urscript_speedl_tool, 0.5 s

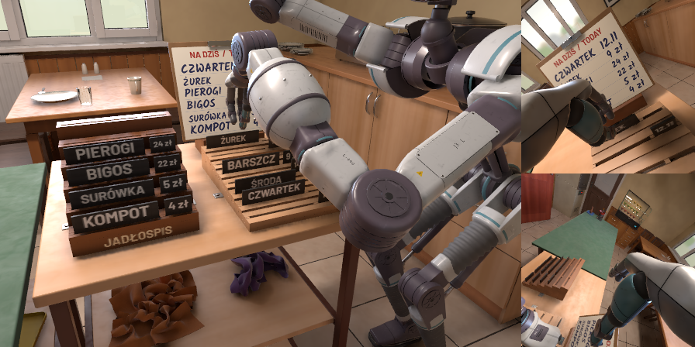R -156 -57 1052, 0 100 0, -95 0 -30, 119, tips 21 -14 152, 30 130 154, 6 130 155. L -53 312 1025, -6 99 13, 40 14 -90, 15, tips 22 -40 153, 34 -76 154, 9 -76 155. Base. Camera 454, 0 42 91, 100 -1 0

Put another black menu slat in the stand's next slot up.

speedl(in_tool([0.000, 0.000, 0.000, 0.00, 0.00, 0.00]), a=5) # right
rq_move(0) # right
set_thumb([0.000, 0.000, 0.000]) # right
set_index([0.000, 0.000, 0.000]) # right
set_middle([0.000, 0.000, 0.000]) # right
speedl(in_tool([0.054, -0.022, 0.054, 0.00, 0.00, 0.00]), a=5) # left
rq_move(222) # left
set_thumb([0.000, 0.000, 0.000]) # left
set_index([0.000, 0.000, 0.000]) # left
set_middle([0.000, 0.000, 0.000]) # left
set_base([0.000, 0.000, 0.000])
